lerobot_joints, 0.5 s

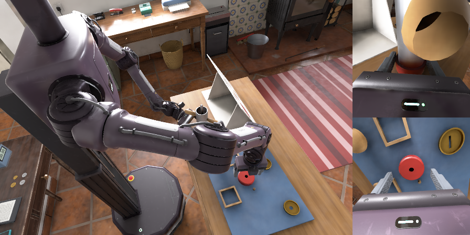R joints 79 31 -126 63 -48 9 -127, 536 -284 845, 0 0 -100, 96 -27 0, 90. L joints 27 30 -98 61 37 22 -125, 457 33 811, 60 -76 -24, -79 -62 0, 70. Torso joints 878. Base. Camera 237 -579 1703, 10 63 -77, 94 -30 -13
{"right_j1.pos": 78.5, "right_j2.pos": 31.3, "right_j3.pos": -125.7, "right_j4.pos": 62.6, "right_j5.pos": -47.9, "right_j6.pos": 8.6, "right_j7.pos": -126.5, "right_grip.pos": 81, "left_j1.pos": 26.7, "left_j2.pos": 29.6, "left_j3.pos": -98.5, "left_j4.pos": 60.8, "left_j5.pos": 37.1, "left_j6.pos": 21.6, "left_j7.pos": -125.3, "left_grip.pos": 63, "t1.pos": 878.0, "forward.pos": 0.0, "left.pos": 0.0, "turn_left.pos": 0.0}

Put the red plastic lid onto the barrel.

{"right_j1.pos": 74.9, "right_j2.pos": 28.3, "right_j3.pos": -126.2, "right_j4.pos": 56.6, "right_j5.pos": -45.6, "right_j6.pos": 10.2, "right_j7.pos": -127.6, "right_grip.pos": 81, "left_j1.pos": 26.9, "left_j2.pos": 29.7, "left_j3.pos": -98.6, "left_j4.pos": 60.9, "left_j5.pos": 36.7, "left_j6.pos": 21.3, "left_j7.pos": -125.5, "left_grip.pos": 54, "t1.pos": 877.8, "forward.pos": 0.1, "left.pos": 0.1, "turn_left.pos": 0.0}
